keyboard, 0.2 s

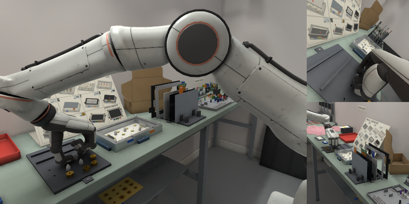R -260 330 537, 2 100 3, 54 -4 84, 6, tips 25 47 155, 25 86 157, 9 62 105, -14 57 94, -31 55 84. Base. Camera 339, 0 25 97, 100 2 0

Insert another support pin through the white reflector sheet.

> f2 x6 thumb -1 3 0 index 0 -2 0
